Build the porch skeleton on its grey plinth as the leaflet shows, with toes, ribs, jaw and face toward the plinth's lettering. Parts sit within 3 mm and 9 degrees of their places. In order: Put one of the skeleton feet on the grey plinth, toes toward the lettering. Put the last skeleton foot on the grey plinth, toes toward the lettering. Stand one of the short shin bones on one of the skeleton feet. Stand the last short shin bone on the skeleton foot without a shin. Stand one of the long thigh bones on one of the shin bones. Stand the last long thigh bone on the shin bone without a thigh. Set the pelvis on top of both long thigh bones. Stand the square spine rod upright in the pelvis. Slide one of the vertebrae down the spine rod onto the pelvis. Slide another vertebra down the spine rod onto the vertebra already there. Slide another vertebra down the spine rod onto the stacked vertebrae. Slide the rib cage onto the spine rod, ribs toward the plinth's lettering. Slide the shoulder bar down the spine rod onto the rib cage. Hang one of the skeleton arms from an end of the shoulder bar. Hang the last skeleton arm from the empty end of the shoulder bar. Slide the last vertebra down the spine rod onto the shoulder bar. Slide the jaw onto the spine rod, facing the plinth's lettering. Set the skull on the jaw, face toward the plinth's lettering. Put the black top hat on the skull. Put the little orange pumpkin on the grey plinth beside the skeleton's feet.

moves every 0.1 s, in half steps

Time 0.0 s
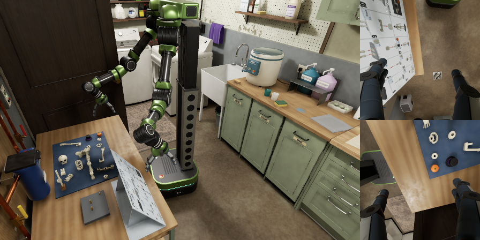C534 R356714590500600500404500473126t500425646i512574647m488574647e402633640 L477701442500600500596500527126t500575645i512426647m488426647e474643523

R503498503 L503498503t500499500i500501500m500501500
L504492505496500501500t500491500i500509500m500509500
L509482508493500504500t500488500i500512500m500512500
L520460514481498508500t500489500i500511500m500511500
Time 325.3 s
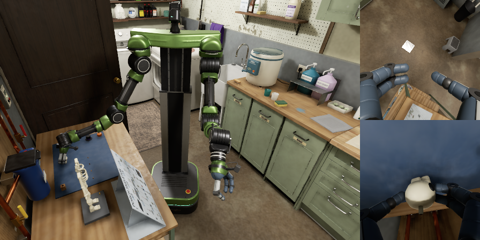C534 R301759508468594490530500405049t500467631i512533632m488532632e394687544 L548676377528585455445476420040t500529629i512472631m488472630e545668496

Rt500509501i500494502m500494502
Rt500516496i500487497m500487497
hold
Rt500514494i500488496m500488496
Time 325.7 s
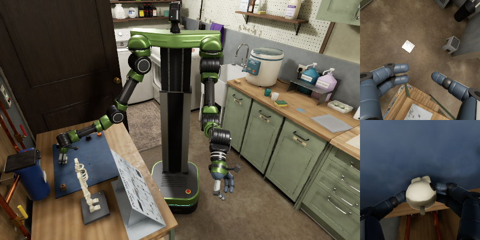C534 R301759508468594490530500405045t500470633i512532635m488532635e394687544 L548676378528585455445476420040t500529629i512472631m488472630e545668496

Ri500488496m500489496
R502492502t500513494
R502486502
R502476502
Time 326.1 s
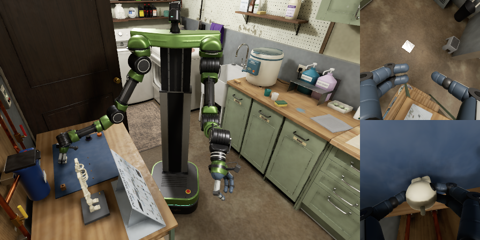C534 R301758508467594490530500405045t500470632i512532635m488532635e394687544 L548676377528585455445476420040t500529629i512472631m488472630e545668496

R502464502
R502460502
R502464502
R502474502
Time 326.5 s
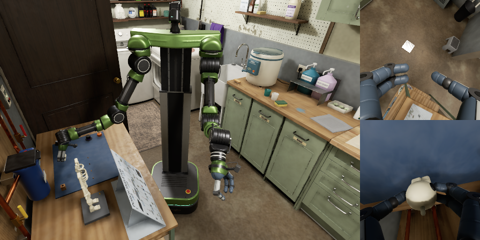C534 R301753508468594490530500405045t500470632i512532635m488532635e395688545 L548676378528585455445476420040t500529629i512472631m488472630e545668496

hold
hold
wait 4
R500496500
hold
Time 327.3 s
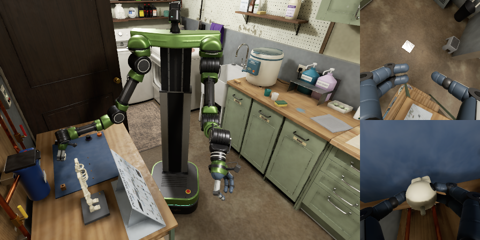C534 R301752508468594490530500405045t500470632i512532635m488532635e395688545 L548676377528585455445476420040t500529629i512472631m488472630e545668496

hold
hold
hold
R512486502500498500500
R524472499500492500500
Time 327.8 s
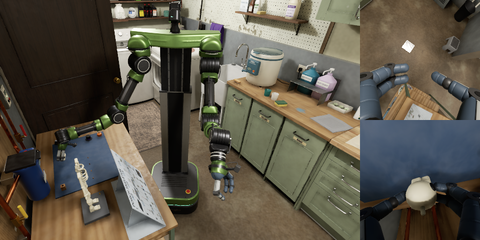C534 R301752507468594490530500405045t500470632i512532635m488532635e395688545 L548676377528585455445476420040t500529629i512472631m488472630e545668496

R548446488500484500500
R567422477500476500500
R587400467500468500500
R598388458500462498500
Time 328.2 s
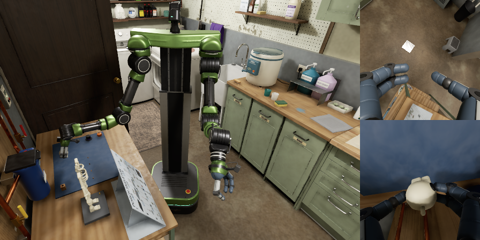C534 R310741504469594486541500409045t500470632i512532635m488532635e404693548 L548676378528585455445476420040t500529629i512472631m488472630e545668496

R602384452500458498500
R604382446500456498500
R604384440500456498500
R604386434500456496500
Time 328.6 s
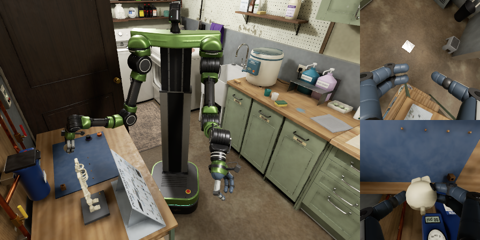C534 R327722495474594479562500421045t500470632i512532635m488532635e412696549 L548676378528585455445476420040t500529629i512472631m488472630e545668496

R601386428500454496500
R599388424500452496500
R597390418500452498500
R595394412500452498500
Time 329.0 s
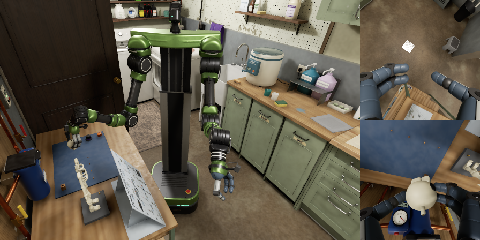C534 R343704482481595474580499440045t500470632i512532635m488532635e414695544 L548676377528585455445476420040t500529629i512472631m488472630e545668496

R592398406500450498500
R590400400500450498500
R586404395500448496500
R584408389500448496500
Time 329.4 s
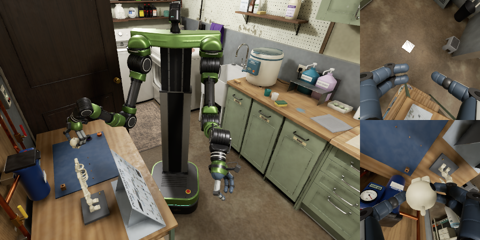C534 R358687466490595470594499465045t500470632i512532635m488532635e414691533 L548676377528585455445476420040t500529629i512472631m488472630e545668496

R580414383500448496500
R575418377500448498500
R571424373498448498500
R567430369498448498500
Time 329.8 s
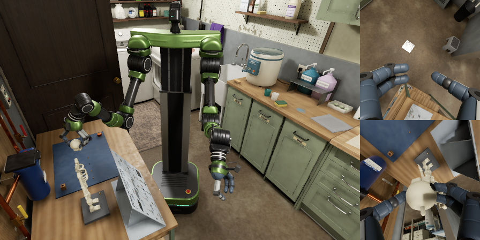C534 R371674445501595469600497494044t500470632i512532635m488532635e413681518 L548676377528585455445476420040t500529629i512472631m488472630e545668496

R561444372498452498500
R551460382498456498500
R536480407498466498500
R522496435498478498500
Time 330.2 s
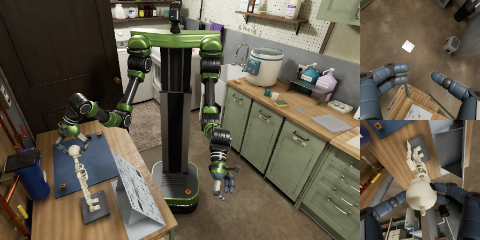C534 R380667425510595471598496520045t500470632i512532635m488532635e413671506 L548677377528585455445476420040t500529629i512472631m488472630e545668496

R511504464498488500500
R503504486
R502500498498498500500
R500498502
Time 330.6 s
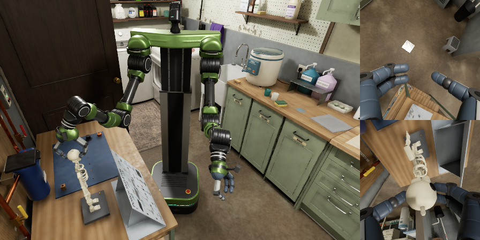C534 R382668420512595471597496525045t500470632i512532635m488532635e414669504 L548676378528585455445476420040t500529629i512472631m488472630e545669496

hold
hold
R500500502
R500504502
R500508502
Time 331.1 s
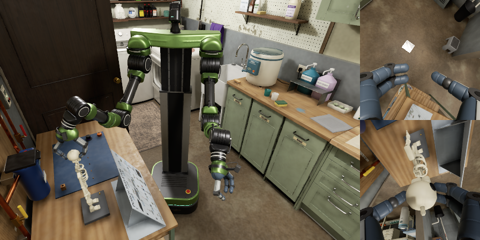C534 R381668420512595471597496525045t500470632i512532635m488532635e413669504 L548676377528585455445476420040t500529629i512472631m488472630e545668496

R500512504
R500512502
R500512502
R500512502
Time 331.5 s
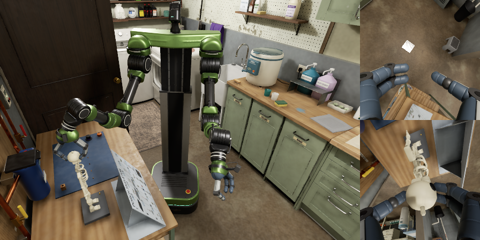C534 R381670420512595471597496525045t500470632i512532635m488532635e414670505 L548676377528585455445476420040t500529629i512472631m488472630e545668496

R500512502500498500500t500512496i500488495
R500512504
R500510504
R502506504
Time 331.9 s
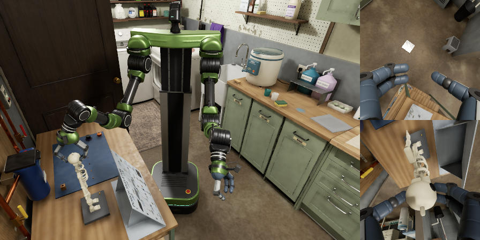C534 R381673420512595471596496526045t500470632i512531634m488532635e414671506 L548676377528585455445476420040t500529629i512472631m488472630e545668496

R502504502
R502506502
R502508502
R502508504
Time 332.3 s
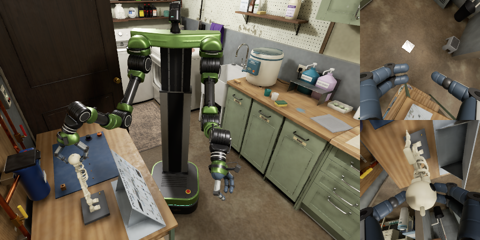C534 R381674420512595471596496526045t500470632i512531634m488532635e414672507 L548676377528585455445476420040t500529629i512472631m488472630e545668496

R502508504
R502506504
hold
hold
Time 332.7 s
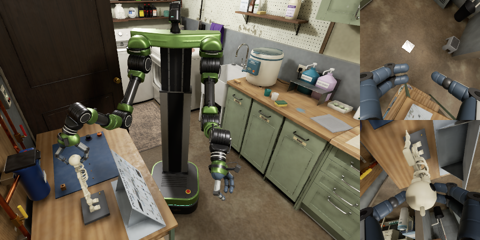C534 R381676420512595471596496526045t500470632i512531634m488532635e414673507 L548676377528585455445476420040t500529629i512472631m488472630e545668496

hold
R502502504498500502500
R502506504
R504508506
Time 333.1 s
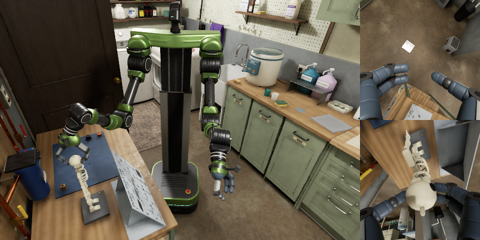C534 R381677420511595471596497526045t500470632i512531634m488532635e415673508 L548676377528585455445476420040t500529629i512472631m488472630e545668496

R502508504
R502504504
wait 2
Rt500506498i500494498m500494498
Rt500500501i500499500m500499500
Rt500499502i500501502m500501502
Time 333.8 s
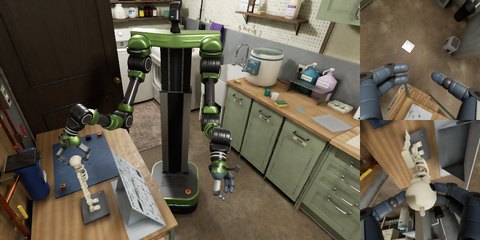C534 R381678420511595470596497526046t500469632i512532634m488532635e415674509 L548676378528585455445476420040t500529629i512472631m488472630e545668496

Rt500498505i500503505m500503505
Rt500497506i500504506m500501505
Rt500493509i500504507m500506508
Rt500492507i500506506m500506506
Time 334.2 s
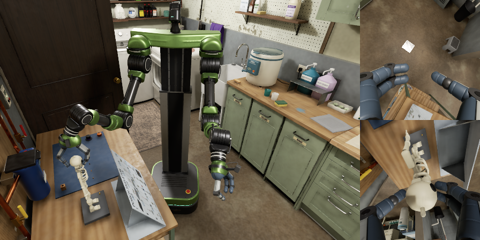C534 R381678420511595470596497526057t500463640i512537641m488537642e415674509 L548676377528585455445476420040t500529629i512472631m488472630e545668496

Rt500493504m500506504
Ri500503502m500503501
Rt500498500i500502500
R502492504
R500482506t500499500
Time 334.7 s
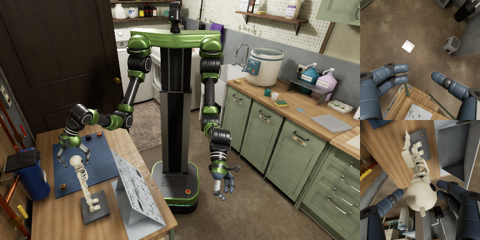C534 R381678421511595470596497526066t500458643i512542644m488541644e415674509 L548676377528585455445476420040t500529629i512472631m488472630e545668496

R497462518500502502500t500507489i500492489m500493489
R491438538502504502500t500508493i500495497m500495496
R481438567504506500500t500509498i500494499m500494499
R468460597506512500500t500503494i500497493m500497493
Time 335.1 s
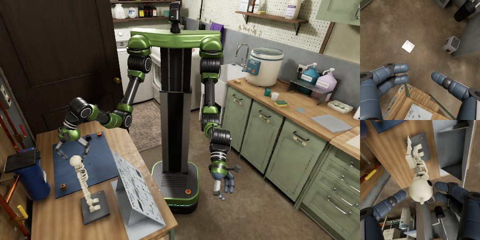C534 R380670425510595471597497524054t500465636i512536639m488536639e414673508 L548676377528585455445476420040t500529629i512472631m488472630e545668496

R457494622508516500500t500502493i500497493m500498493
R449524636508518500500t500500493
R445544642510520500500t500499499i500501500m500502500
R444554646510520500500t500506498i500495498m500495498
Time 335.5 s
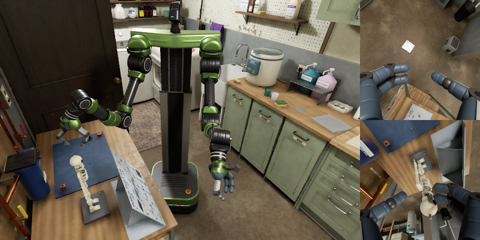C534 R372672446507596473599496515049t500467630i512533633m488533633e410680517 L548676378528585455445476420040t500529629i512472631m488472630e545668496

R444560646512520500500t500501499i500498498m500498498
R444562646510522500500t500505498i500497499m500496499
R446564646510522500500t500498500i500501499m500500499
R446566644510522500500
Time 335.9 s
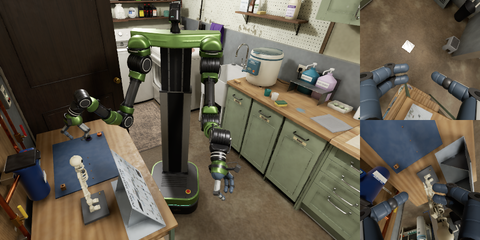C534 R362682470505597478600496502043t500471629i512530632m488530632e410689533 L548676377528585455445476420040t500529629i512472631m488472630e545668496

R446568644510520500500m500501499
R445568642512520500500
R445570642510520500500
R447572640510520500500
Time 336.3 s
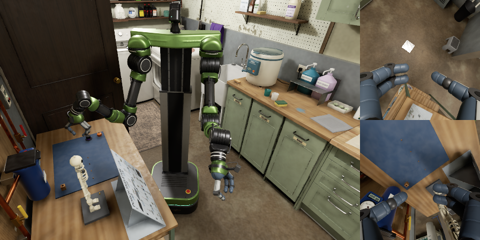C534 R352693494503598483599495490046t500468629i512531631m488531631e413696548 L548676378528585455445476420040t500529629i512472631m488472630e545668496

R447574640510520502500
R447574638510520502500
R447574638510520502500
R447576638510520500500
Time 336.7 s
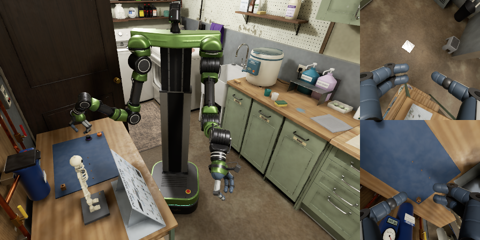C534 R343706517502599487598496479046t500468629i512531631m488531631e418700560 L548676378528585455445476420040t500529629i512472631m488472630e545668496

R447580638510520500500
R447580636510520502500
R447582634510520502500
R449584634510520502500
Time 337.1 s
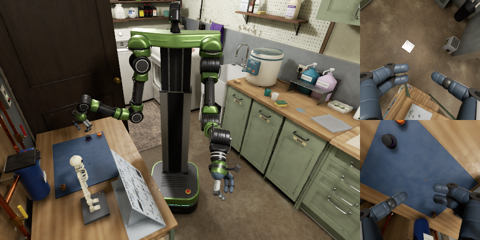C534 R334720539501600493595497468046t500468629i512531631m488531631e422701567 L548676378528585455445476420040t500529629i512472631m488472630e545668496

R449586634510520502500
R449590632510518502500
R453594624510518502500
R456600610508516502500
